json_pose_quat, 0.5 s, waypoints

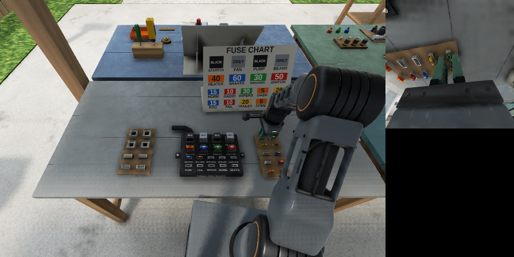R 502 -66 47, 1 0 -100, 99 14 1, 14. Base. Head 8 54. Camera 13 177 703, 58 8 -81, 14 -99 0
{"arm": {"position": [0.502, -0.066, 0.047], "rotation": [0.002, 0.656, 0.755, 0.002], "gripper": 0.014}, "base": [0.000, 0.000, 0.000], "head": [0.139, 0.939]}

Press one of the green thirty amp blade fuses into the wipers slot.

{"arm": {"position": [0.502, -0.065, 0.031], "rotation": [0.005, 0.656, 0.755, 0.001]}, "head": [0.137, 0.939]}
